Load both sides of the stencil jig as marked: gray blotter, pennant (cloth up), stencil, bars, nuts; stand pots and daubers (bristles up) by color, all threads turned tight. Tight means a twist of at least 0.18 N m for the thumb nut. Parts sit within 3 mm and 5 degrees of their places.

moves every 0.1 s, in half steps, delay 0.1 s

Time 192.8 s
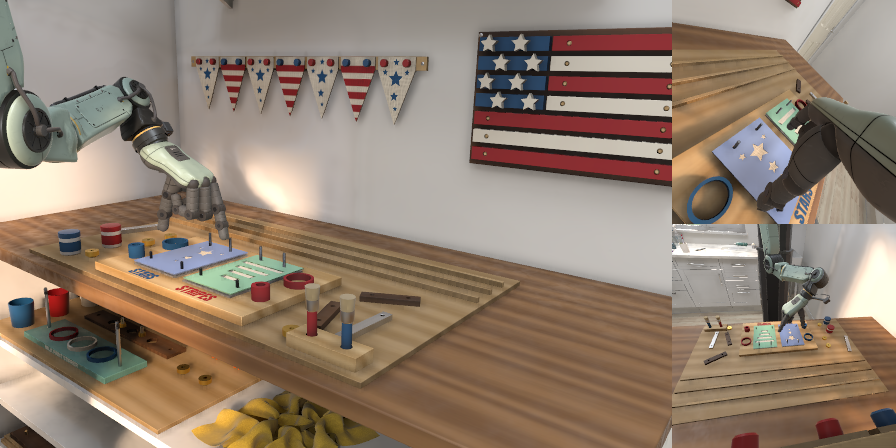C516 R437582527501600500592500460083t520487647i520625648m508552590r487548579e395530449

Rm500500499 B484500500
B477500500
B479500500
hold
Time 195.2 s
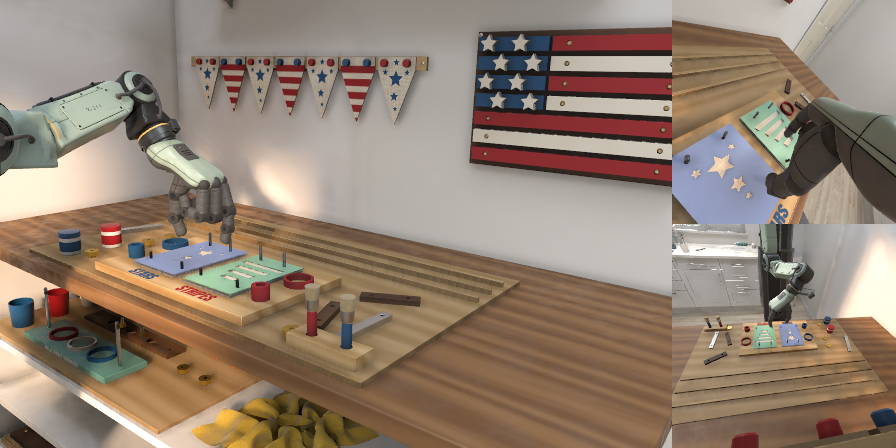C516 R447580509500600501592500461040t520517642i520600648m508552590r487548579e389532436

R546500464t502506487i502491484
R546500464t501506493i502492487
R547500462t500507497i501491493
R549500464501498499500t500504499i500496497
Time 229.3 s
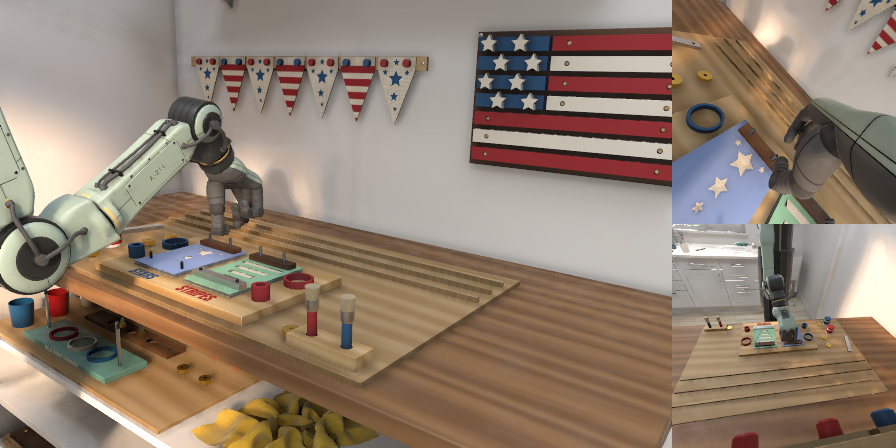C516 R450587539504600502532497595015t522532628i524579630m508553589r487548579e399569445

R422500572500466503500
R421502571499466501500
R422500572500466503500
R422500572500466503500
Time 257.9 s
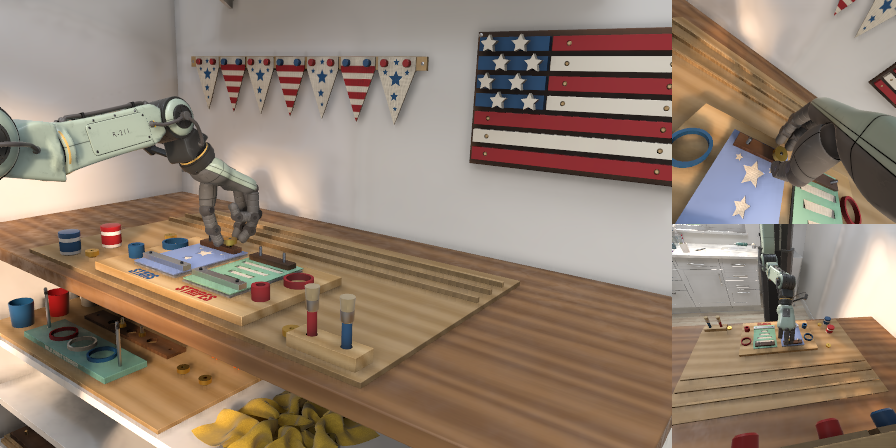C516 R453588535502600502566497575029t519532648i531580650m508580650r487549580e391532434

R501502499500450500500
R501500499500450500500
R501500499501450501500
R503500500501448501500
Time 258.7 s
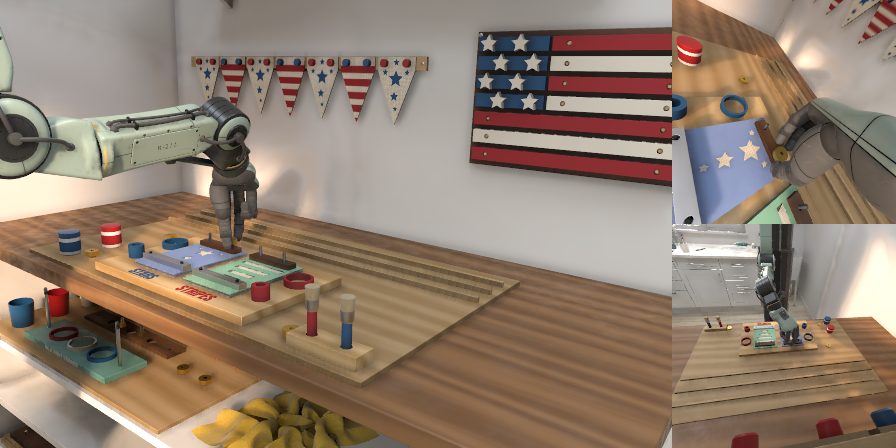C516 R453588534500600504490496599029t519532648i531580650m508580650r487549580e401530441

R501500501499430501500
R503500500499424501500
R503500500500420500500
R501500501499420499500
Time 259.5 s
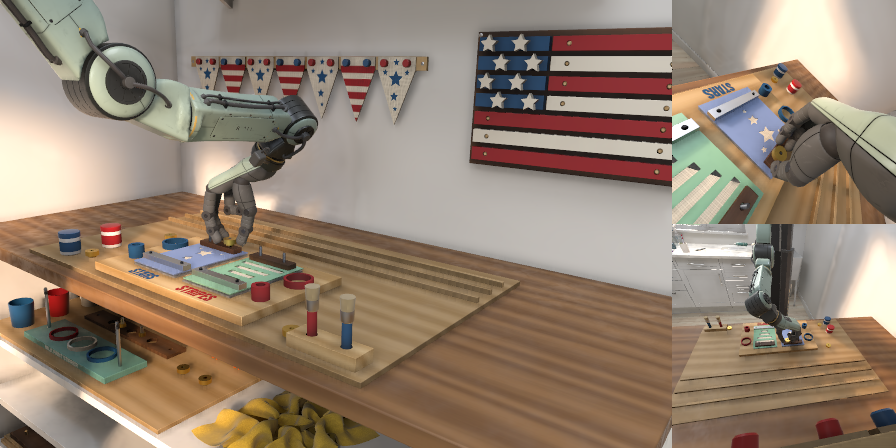C516 R453588535497600502406497534025t519533648i531578650m508578650r487549580e428512468

R500500500497448500500t500504500i500494500m500495500
R499500501499452499500t500504500i500494500m500498500
R500500500500468500500t500502499i500498499m500499499
R500500500500490500500t500508498i499496498m500496498r500500498
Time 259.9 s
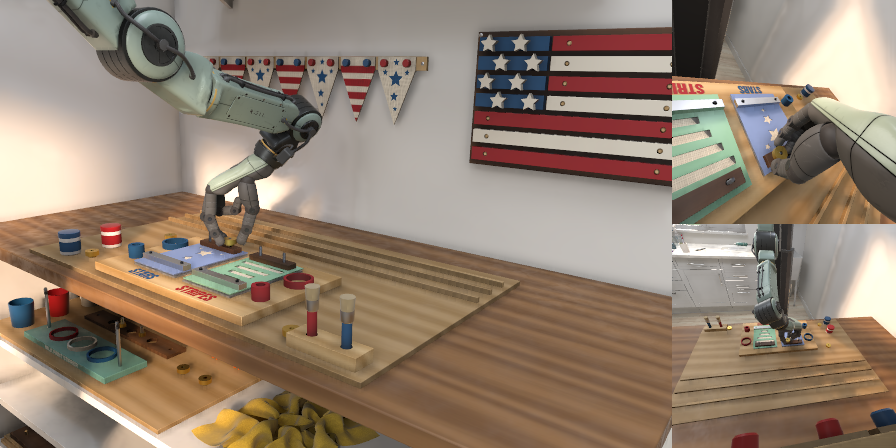C516 R453588535497600501400497500020t520535649i531574651m508574650r487549580e433500479

R500500500499518499500t501514496i498494497m500494497r500500496
R500498500500542500500t501515496i498493498
R499498499500552500500i499492498m500493498r500500496
R499498499500554500500r500500497
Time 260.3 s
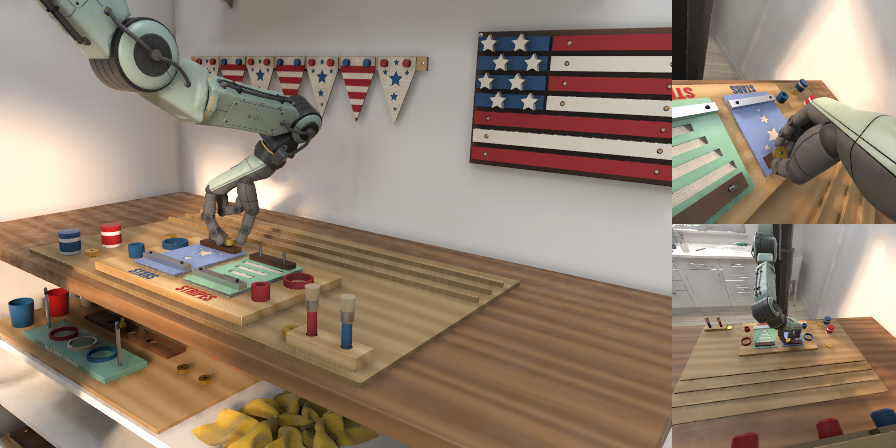C516 R453588535498600501403497525018t519537648i531573650m508574650r487549575e429509471

R500500500500562500500r500500497
R500500500501570501500r500501497
R499500499501574501500
R499500499500578500500t502515496r500501497
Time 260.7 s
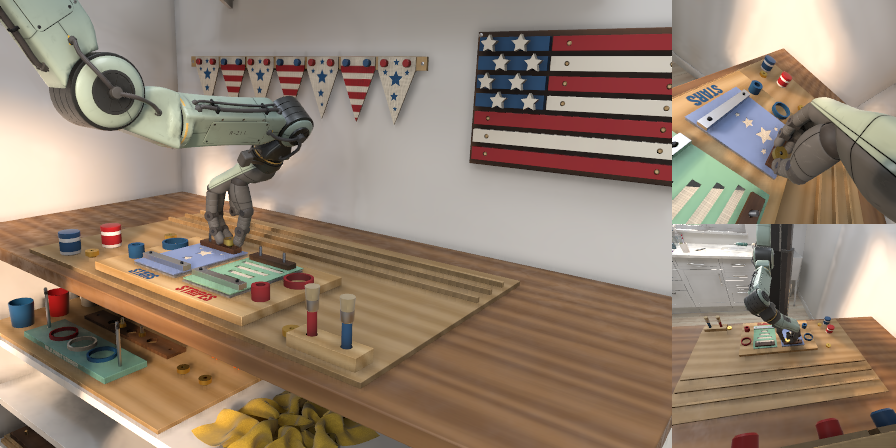C516 R453588535498600502428497569018t519536648i531572650m508574650r487550571e419521456

R499500499501580499500
R499500499501578499500t503515496i498494498r500501497
R497500500500572500500
R497500500500568500500
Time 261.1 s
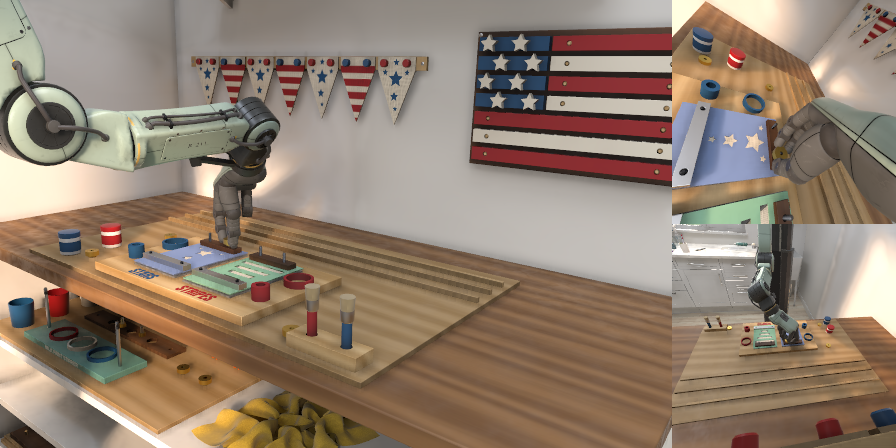C516 R453588534499600503479497598018t518536648i531572650m508574650r487551568e405529443

R497500500501564499500
R497500500501560499500
R497500500499556499500
R499500501499552499500
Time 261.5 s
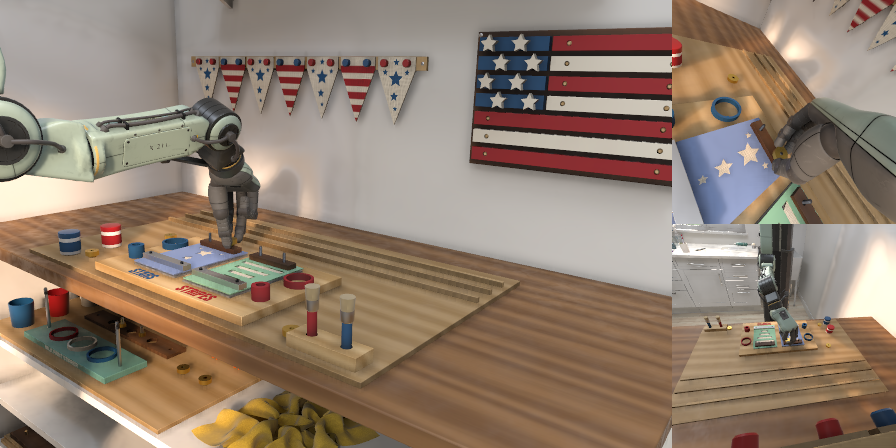C516 R453588534500600503525497597018t518537648i531573650m508574650r487551568e395532436

R499500501499550499500
R497500500499550499500
R499500501499550499500
R499500501500550500500
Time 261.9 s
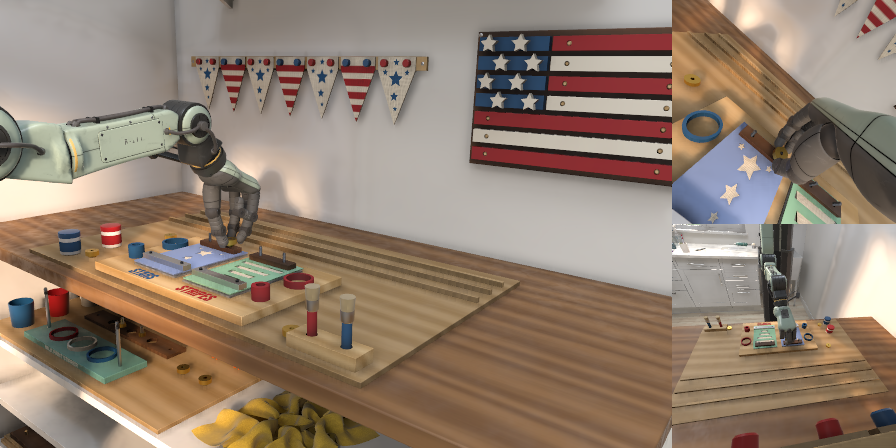C516 R453588534501600503559497580018t518537648i531573650m508574650r487551568e391533433

R499500501500550500500
R499500501499550499500t505514496m499492496r500501500
R499500501499554499500
R499500501497556500500
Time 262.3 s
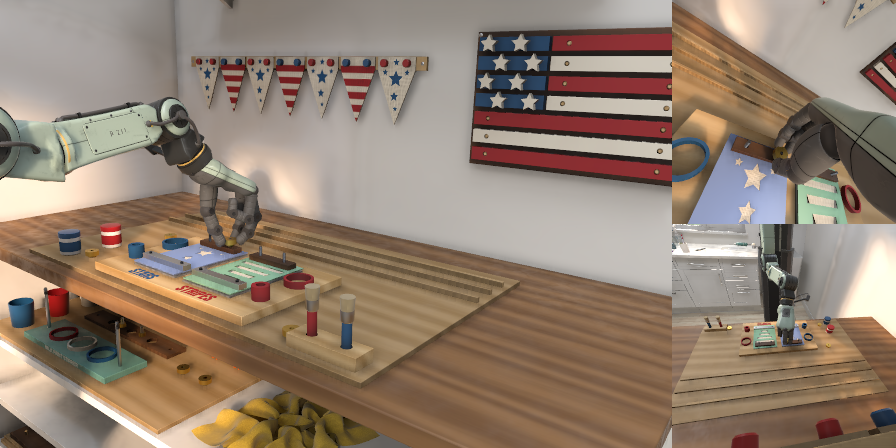C516 R453588534502600503586496551017t520537648i531573650m507574650r487551568e390532436

R499498501497556500500
R497500503497562500500
R499500504497568500500
R500498503497570500500
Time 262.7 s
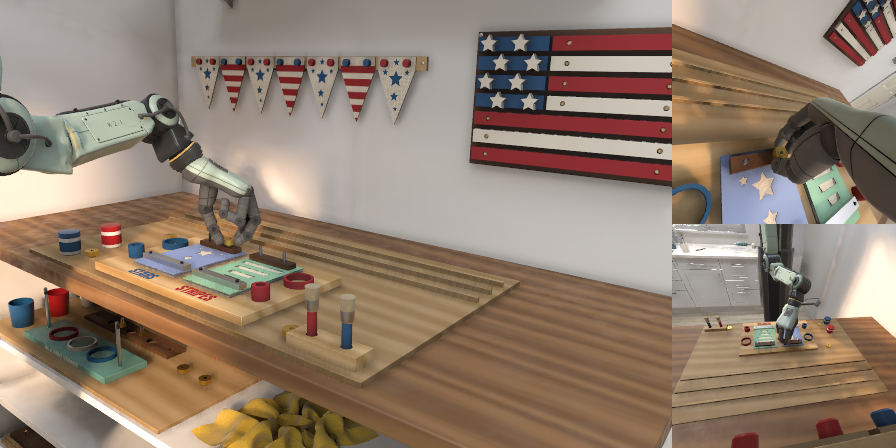C516 R453588535503600502600497507017t520537648i531573650m507574649r487552568e392530446

R500498503497576500500
R499500504497582500500
R499498504496584501500t502514496
R500498503496580501500
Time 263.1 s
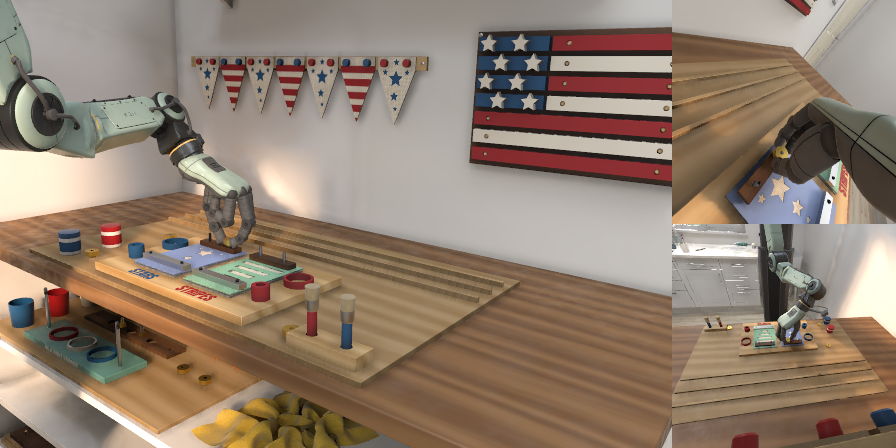C516 R453588535503600501586498449017t520537648i531573650m507574649r487552568e397523465

R501498504496578501500
R500498503496572501500
R501498501497564503500
R501498501499558501500
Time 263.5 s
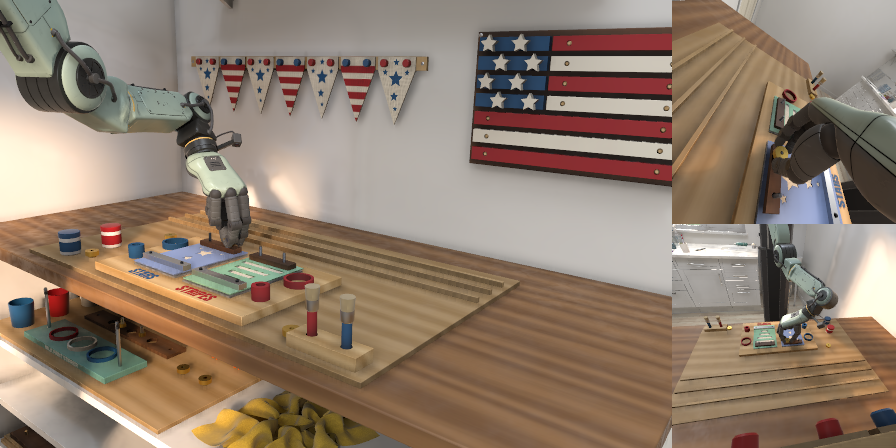C516 R453588535502600498547498412017t519538648i531573650m507574649r487552568e405511482

R501498501499552501500t501508498i499495499m500495499
R501496501499534501500t500501500i500499500m500499500
R500496500499516501500t500499500i500501500m500501500
R500498500499506501500
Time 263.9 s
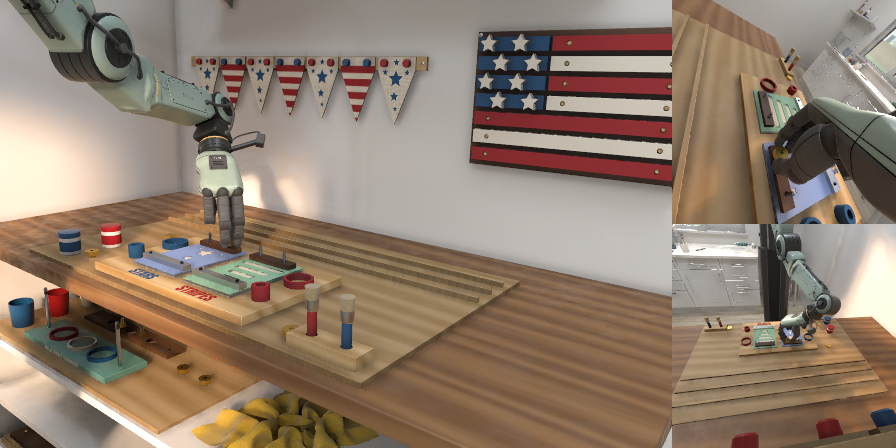C516 R453588535502600498522498402020t519536648i531574650m507576650r487552568e411503490

Rt501499500i500501500
Ri500501500m500501500
Rt500497500i500504500m500503500
Rt500497500m500504499
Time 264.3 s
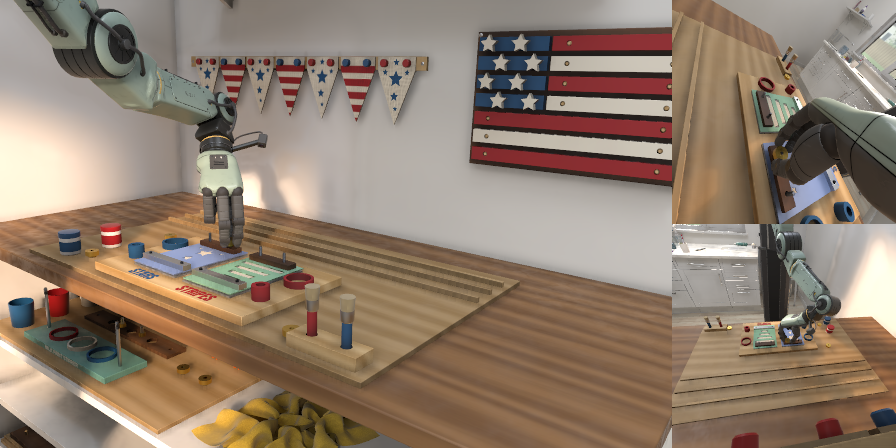C516 R453588535501600498521497402023t519535648i531576650m507578650r487552568e411502491

Rt500498500r500500501
R499500499499498501500i500502500m500501500r500498505
R497500500499480501500m501500500r500497508
R499500501501458501500t500499500r500497508
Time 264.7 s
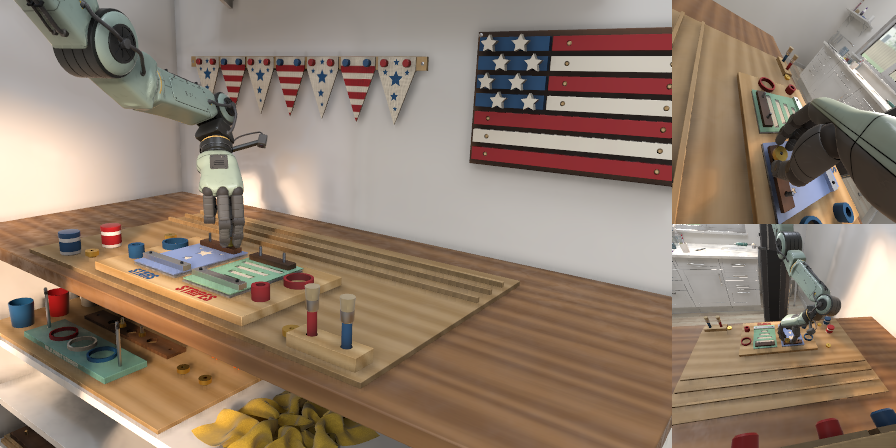C516 R453588535501600497527497404028t519533648i531580650m508580650r487549573e410503490

R497500497500444500500r500499506
R497498497500440500500r500500504
R499500499500434500500
R499500499501428499500
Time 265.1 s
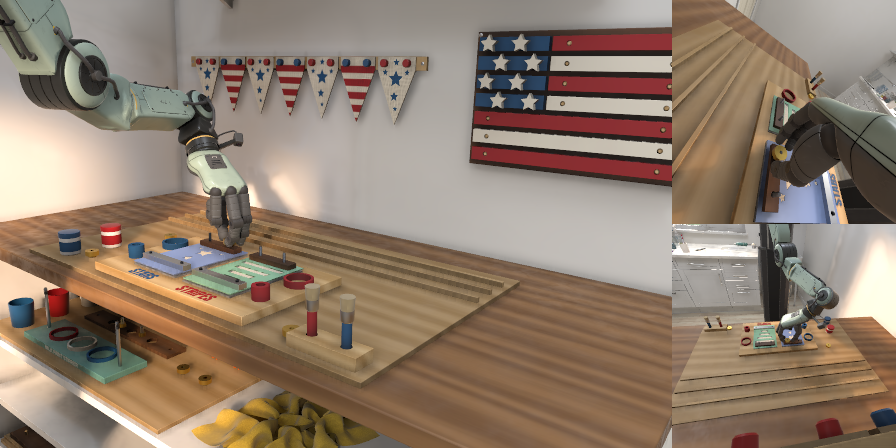C516 R452588535501600497567498426029t519532648i531580650m508580649r487548579e402516476

R499502499501422499500
R500502497501418499500
R500500497501416499500
R500500497501420499500
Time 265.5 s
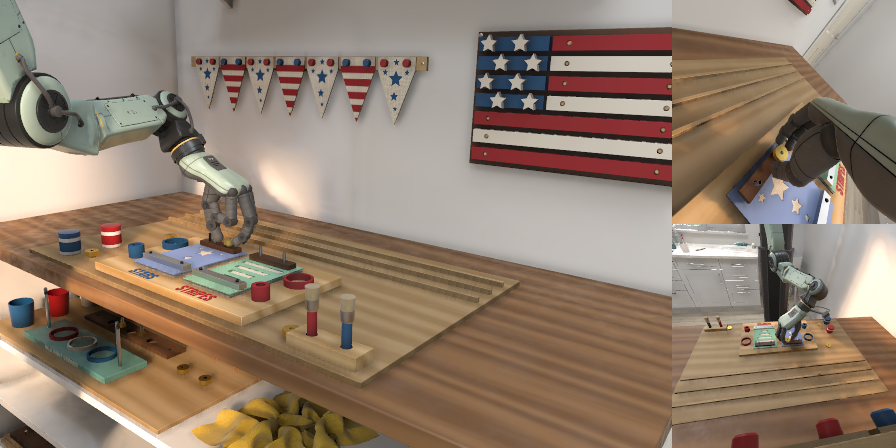C516 R452588535502600499597498478029t519532648i531580650m508580649r487548579e395527456

R500502497503424500500
R500502500503426500500
R500500500503432500500
R501500499503440500500
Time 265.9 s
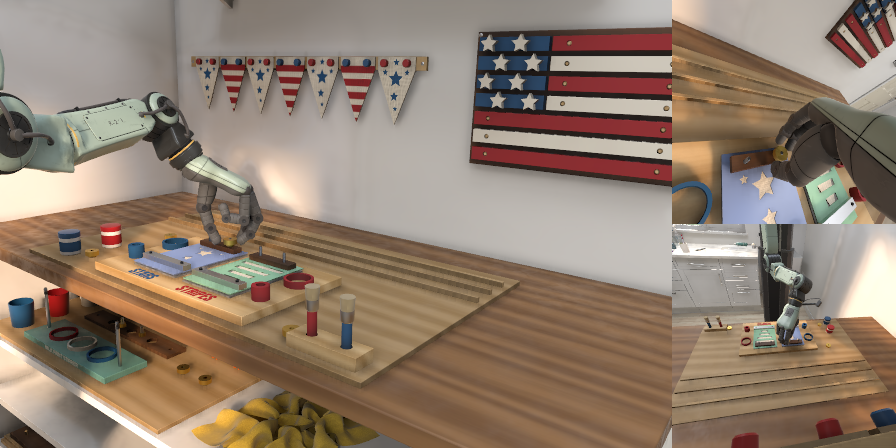C516 R452588535502600500594498533029t519532648i531580650m508580649r487548579e391531441

R501502499503442500500
R500502500501444501500
R501500499501448501500
R503500500503450500500
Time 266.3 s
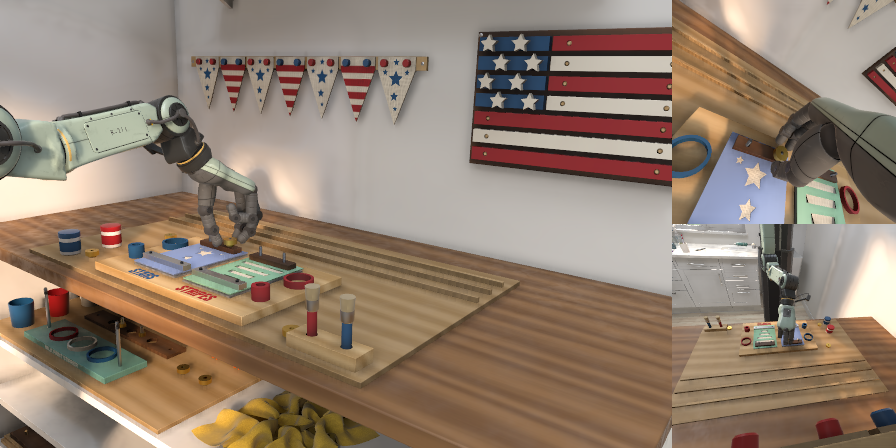C516 R452588534502600501573498569029t519532648i531580650m508580649r487548579e391532434

R500500500501450501500
R500500500500450500500
R501500499500450500500
R501502499501448501500
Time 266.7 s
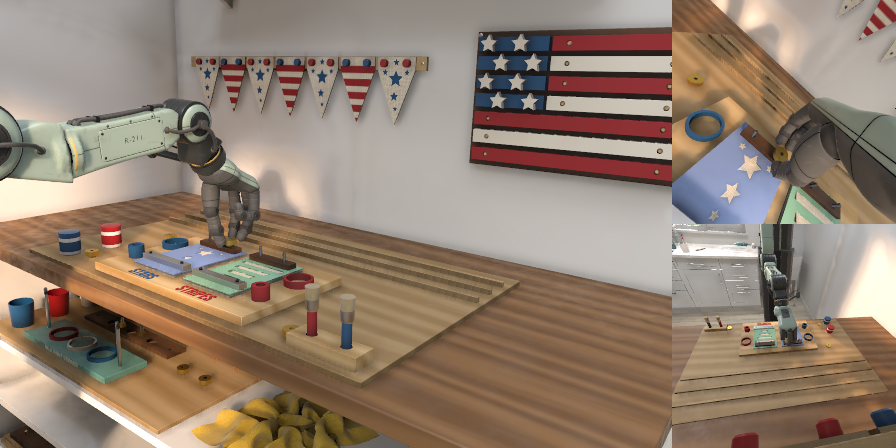C516 R452588534501600502541497591029t519532648i531580650m508580649r487548579e393532434

R503500500501446501500
R501500499500446500500
R500500500500442500500
R501500499500438500500
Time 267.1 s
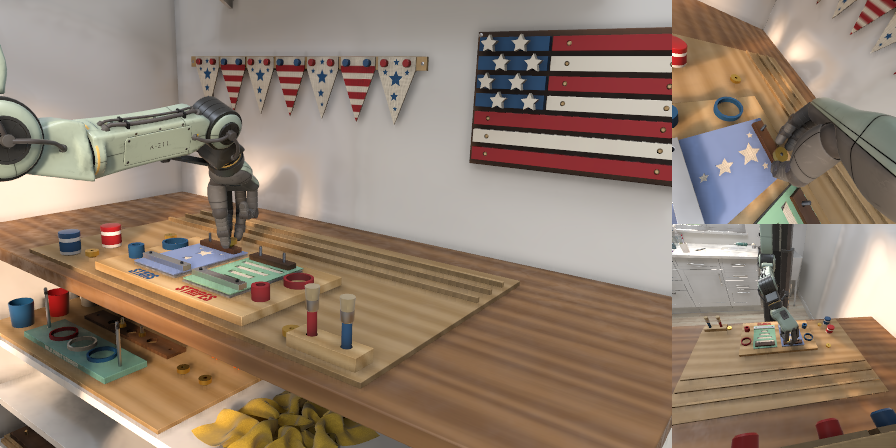C516 R452588534500600503500497600029t519532648i531580650m508580649r487548579e399531439

R503500500500434500500
R503500500499430501500
R503500500499424501500
R501500501499418501500
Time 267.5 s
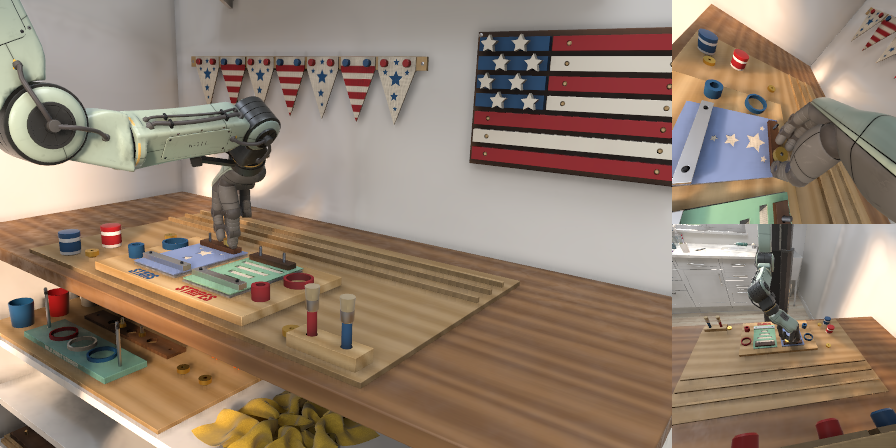C516 R453588534499600503449497586029t519532648i531580650m508580649r487548579e412526449

R501500501499420501500
R501498501499424501500
R501498501499428501500t500501501i500497500m500499501
R500500500497438500500t500504501i500494500m500496501
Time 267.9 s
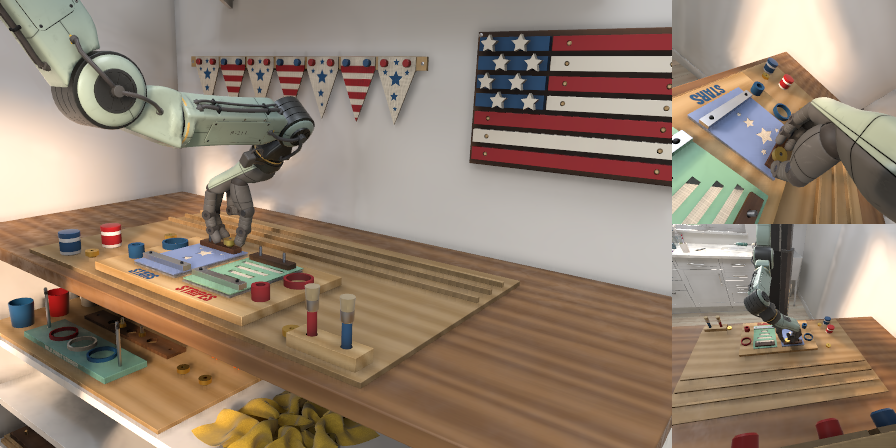C516 R453588535497600502410496544028t519532649i531579650m508580650r487548579e426514465

R500500500497446500500t500505500i500494500m500495500
R500500500499450499500t500506500i500493500m500494500
R499500501500450500500t500501500i500496500m500494500
R499500501500464500500i500498499m500495500
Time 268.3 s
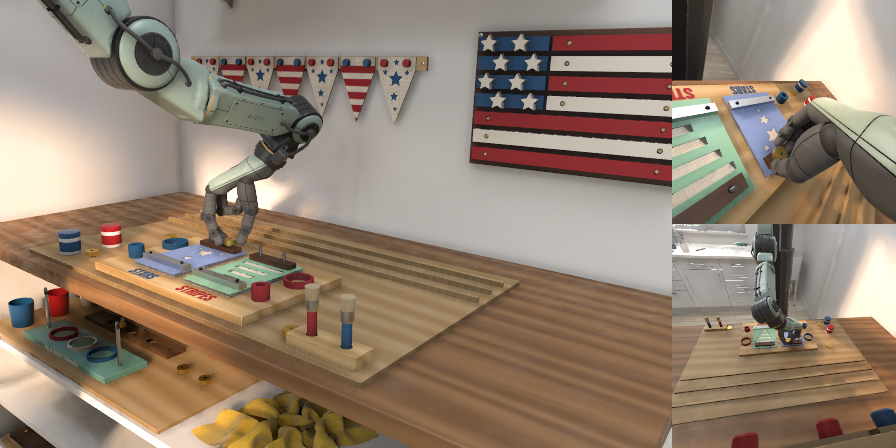C516 R453588535496600501400496506019t519535650i531574651m508573650r487548579e433502477

Rt500507498i499495498m500499499
R501500499499514499500t501514496i499493498m500498498r500500497
R501498499499536499500t501519495i498490497m500495497r500500496
R500498497500546500500t501515496i498491498m500495498
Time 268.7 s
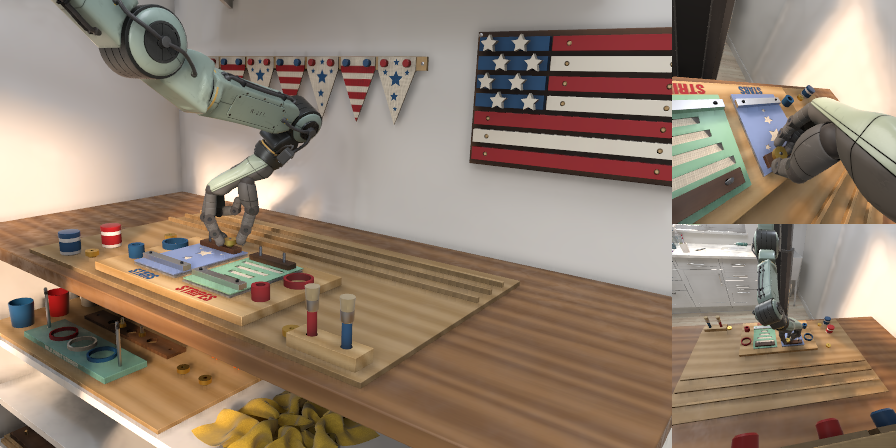C516 R453588535497600500401497512017t518537649i532573650m508573650r487549577e432504475

R499498499500550500500t502512497i498492498m499496498r500500497
R499498499500554500500t503513497m499495498r500500497
R499500499500562500500t504515496i498491497m500494497r500500497
R499498499500570500500t504517495m500494497r500501497
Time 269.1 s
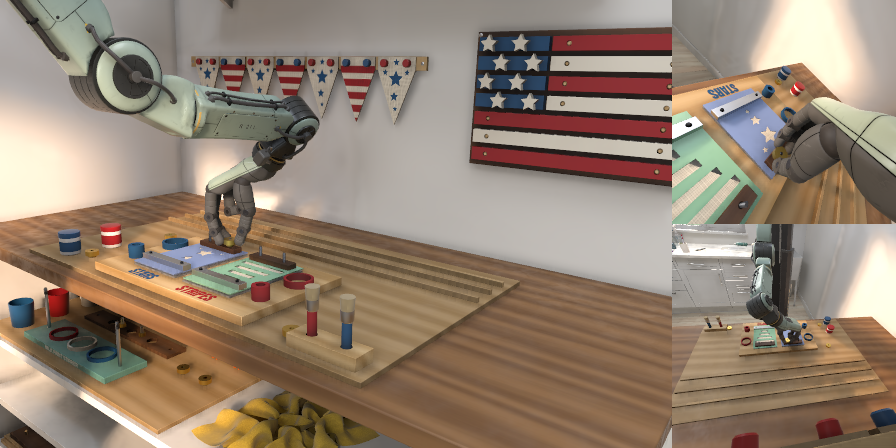C516 R453588535497600501414497551017t518537649i531573651m508572649r487549573e424516463

R499498499501576499500i498490497r500501497
R499500499501578499500r500501497
R497498497501580499500m500494498r500501497
R496498499501576499500
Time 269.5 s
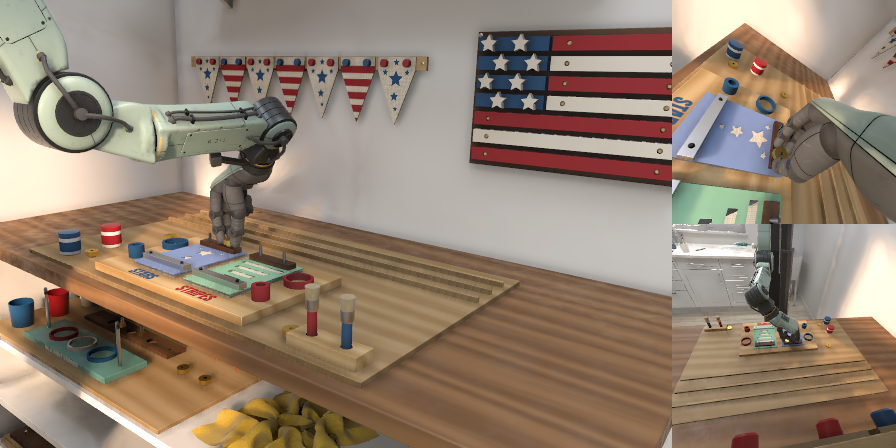C516 R453588534498600502458497590016t518537649i531573651m508572649r487550569e410527448

R497500500500572500500
R497500500500568500500r500502499
R496498499501564499500
R496498499500558497500
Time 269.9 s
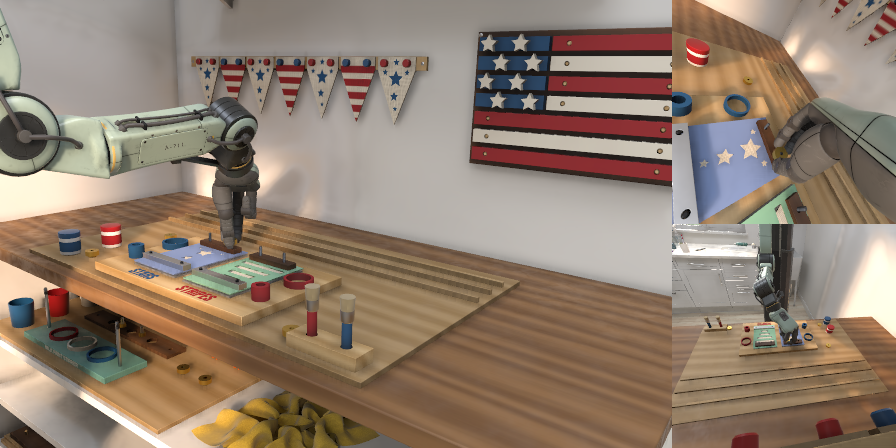C516 R453588534499600503508497600016t518537649i531573651m508573650r487552567e398531438

R497500500499556499500
R497500500499554499500
R497498500500552497500
R497500500500550497500
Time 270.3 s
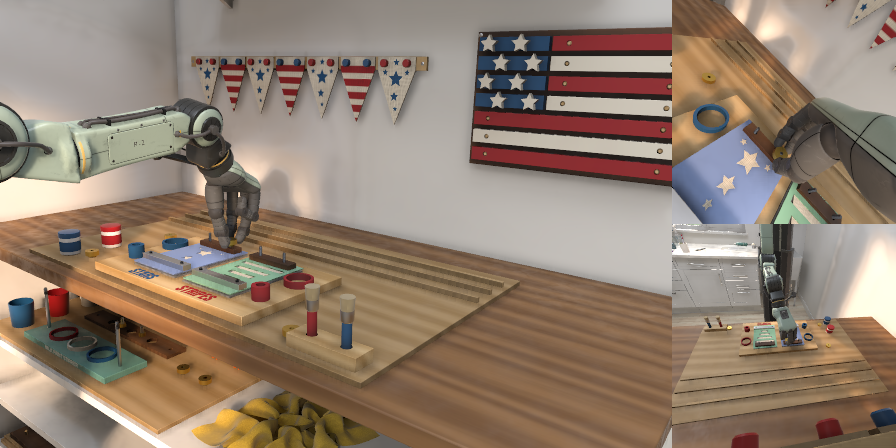C516 R453588534501600503548497588016t518537649i531573651m508573650r487552567e392532434

R496500501499550499500
R496498501499550499500
R497498500499550499500
R496500501499552499500t505516496
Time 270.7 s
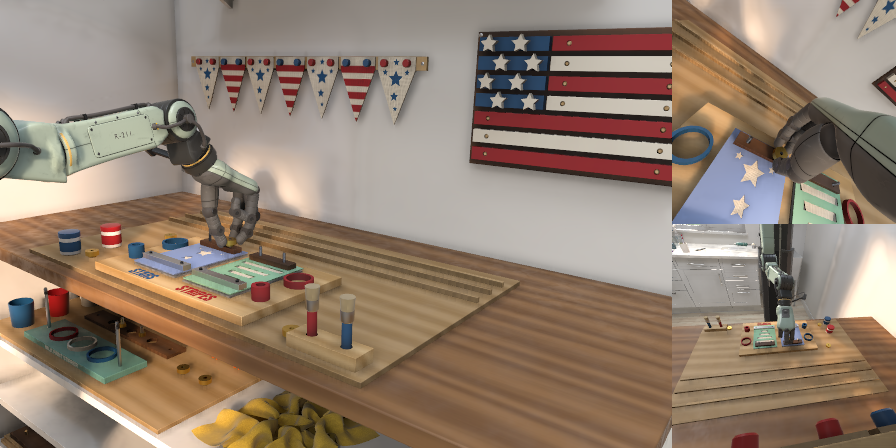C516 R453588534502600503577497564016t518538649i531573651m508573650r487552567e390532434

R496500501497554500500
R496498501497556500500
R497500503497560500500
R497500503497566500500
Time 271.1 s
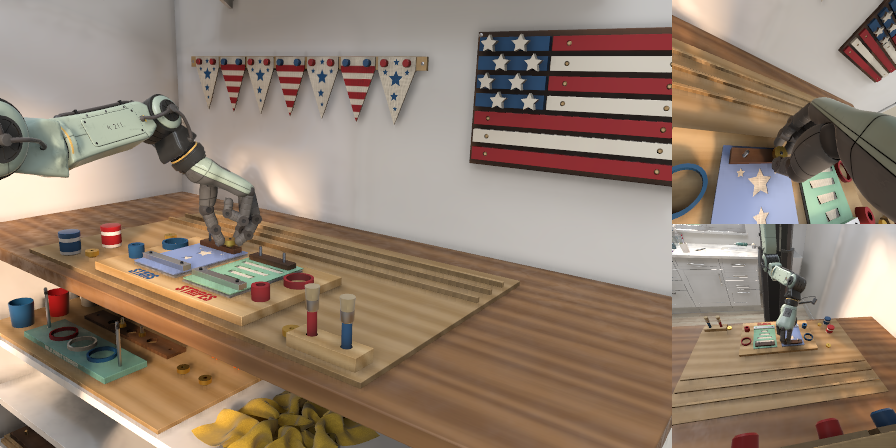C516 R453588534502600502597497525016t519538649i531573651m508573650r487552567e391531441

R497498503497570500500
R497498503497574500500
R499500504497580500500
R499498504497582500500
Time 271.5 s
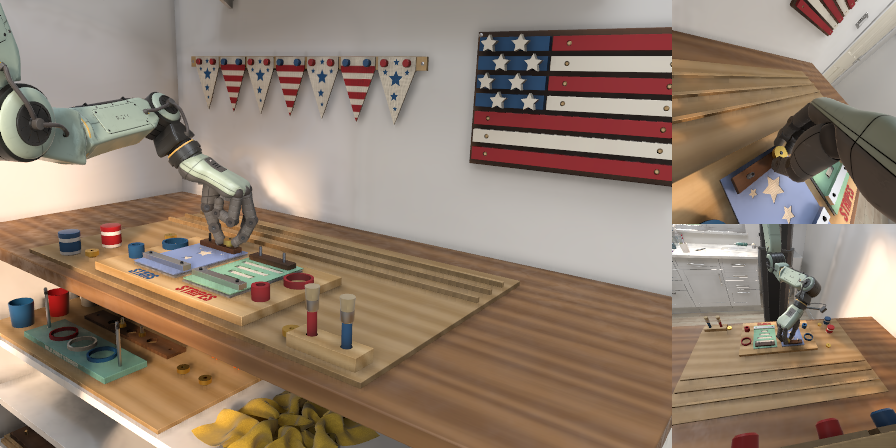C516 R453588535503600500595498469016t520538649i531573651m508573650r487552567e395526458

R499498504497582500500
R499498504496580501500
R500498503497574503500
R500498503499566501500i498488496
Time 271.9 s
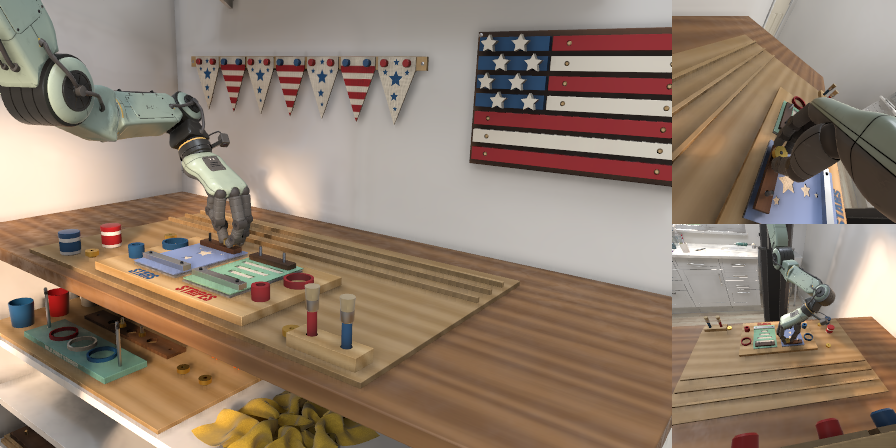C516 R453588535502600498561498421016t520538649i531573651m508573650r487552567e402515477

R500498503499560501500
R500498503499556501500t503512497i498490497m500494498
R500498503499540501500t501505499i499497499m500498499
R500496503499522501500t500500499i500501500m500501500
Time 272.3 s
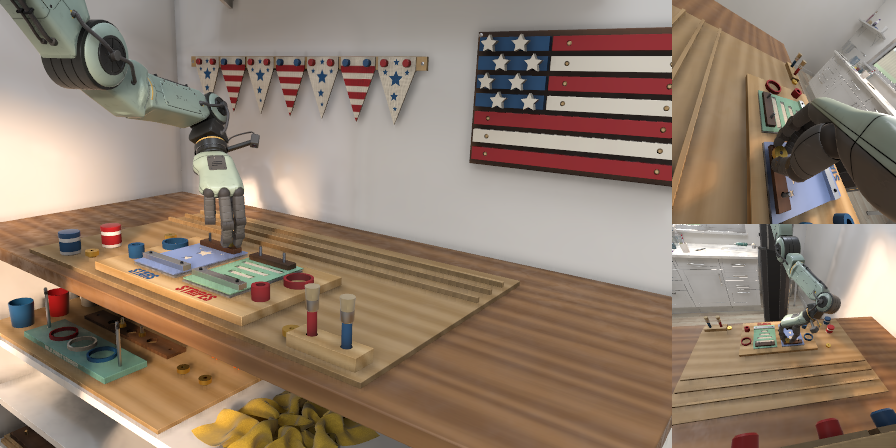C516 R453588535502600497526497404017t520538649i532574651m508573650r487552567e410504489

R499496501500510503500t500499500
R500498500i499500500
Rt500499500i499500500m500500499
Rt500498500i499502500m500502500
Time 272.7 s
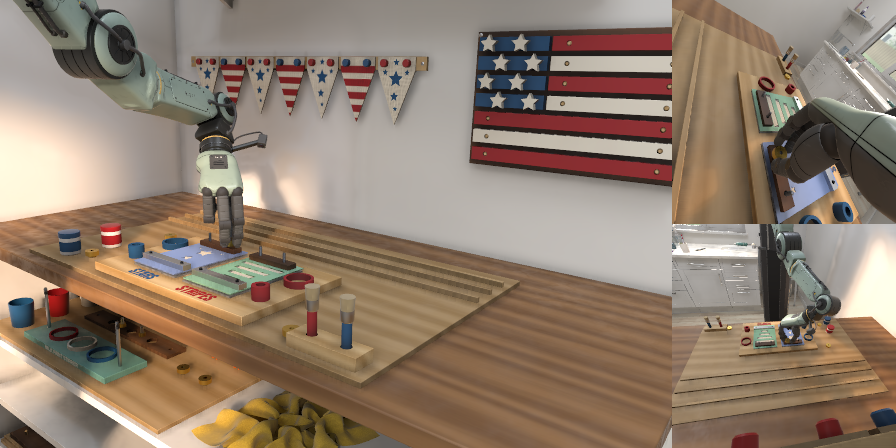C516 R453588535500600497522497402020t519536649i532576651m508575650r487552567e411502491

Rt500494500i499507499m500507500r500499503
Rt500495500i499507499m500508500r500498506
Rt500498500i500504499m500503500r500499506
Ri500499500r500499506
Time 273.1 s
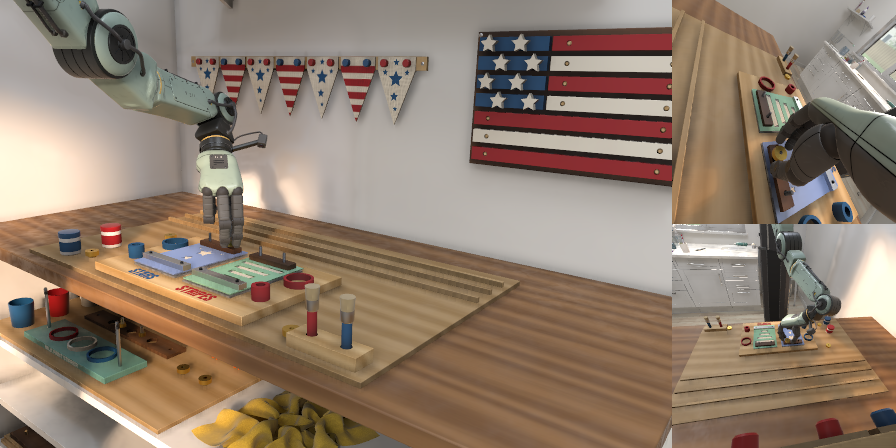C516 R453588535500600497522497402032t519531649i531583650m508582650r487550573e411502491

R500500500500490500500i500498500m500498500r500499506
R500500500500466500500r500498505
R499500499499448499500
R497500497499442499500
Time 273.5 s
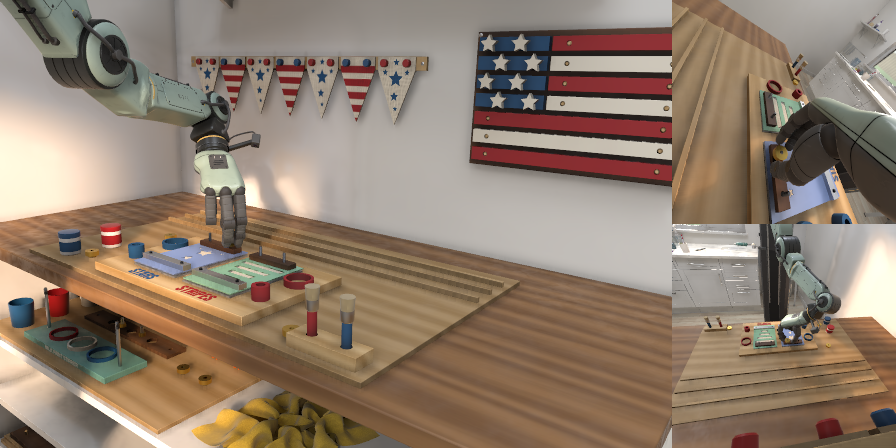C516 R453588535501600497543497410030t519531649i531581650m508580650r487549579e407509485

R499500499501438499500
R501502499501430499500
R500502497501424499500
R499500499501420499500
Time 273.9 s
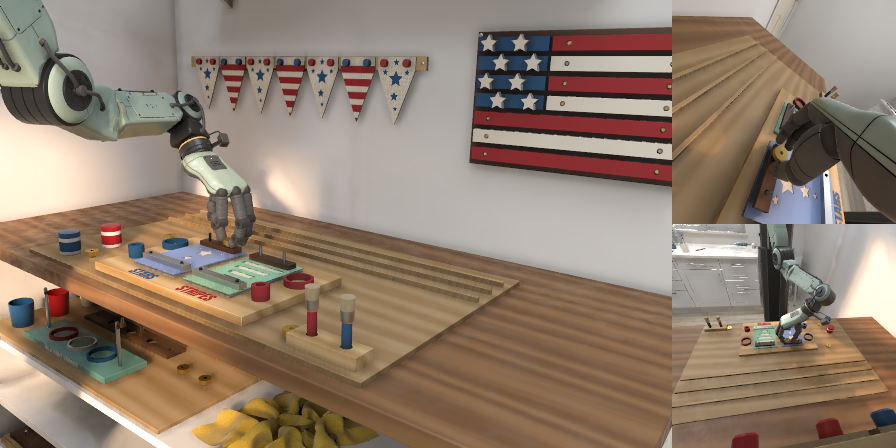C516 R453588535502600498583497444030t519532649i531581650m508580650r487548579e398521468

R499500499501418499500
R500502497501418499500
R500502497501422499500
R501500499500426500500
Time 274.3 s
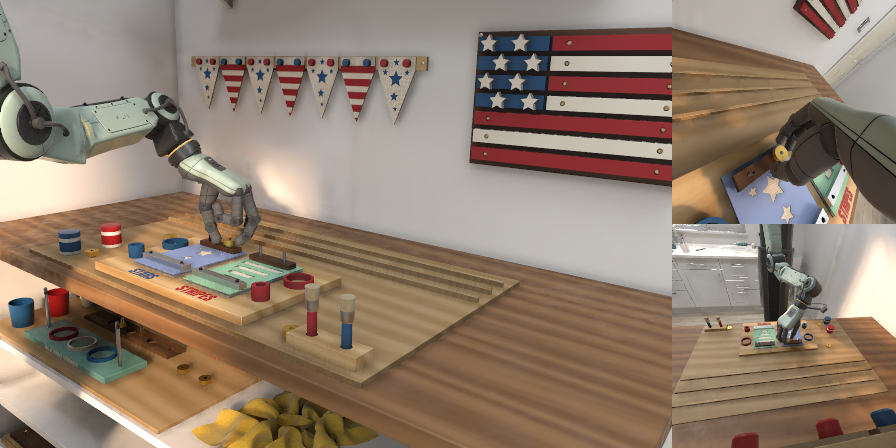C516 R452588535503600499600497502030t519532649i531581650m508580650r487548579e393530449

R501500499501430501500
R501502499503436500500
R501502499503442500500
R500500500501444501500
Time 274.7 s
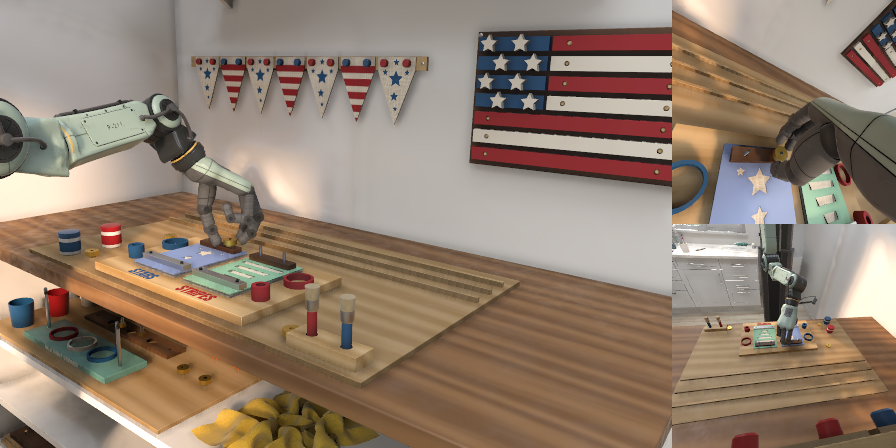C516 R452588534503600500587497549030t519532649i531581650m508580650r487548579e391532437

R500500500501446501500
R501502499501450501500
R501500499501450501500
R501500499501450501500
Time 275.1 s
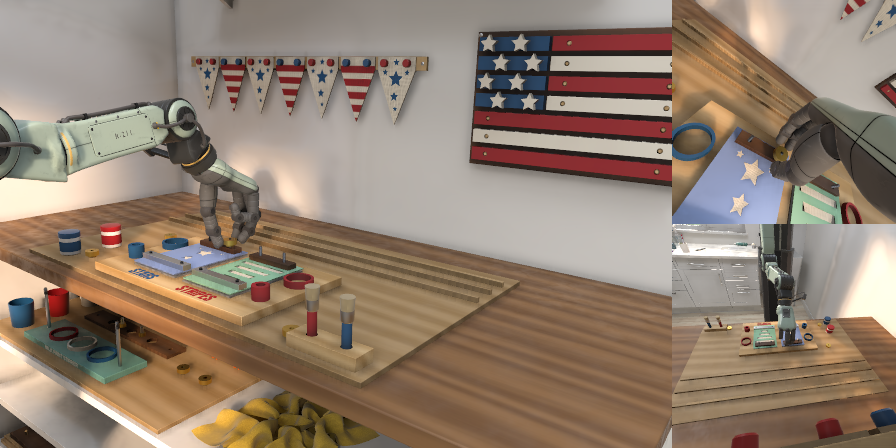C516 R452588534502600502561498579030t519532649i531581650m508580650r487548579e391532434

R501500499501450501500
R503500500500450500500
R503500500500448500500
R501500501500446500500
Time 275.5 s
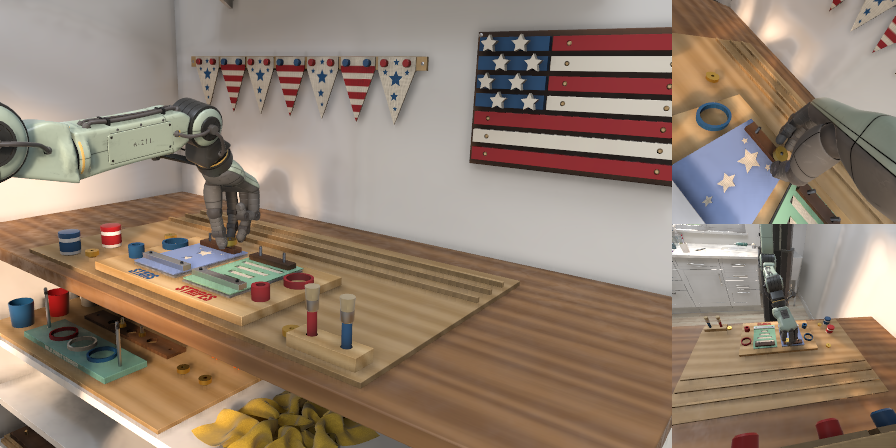C516 R453588534501600502526497596030t519532649i531581650m508580650r487548579e395532436

R500502500500444500500
R501500499501438501500
R501500499500434503500
R503500500499432501500
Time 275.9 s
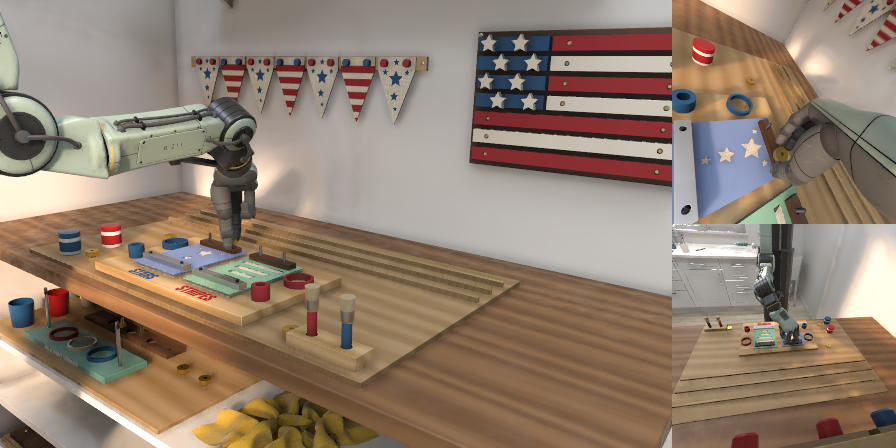C516 R453588534500600503480497598030t519532649i531581650m508580650r487548579e404529442

R503500500499426501500
R501500501499420501500
R501500501497420500500
R501498501497424500500
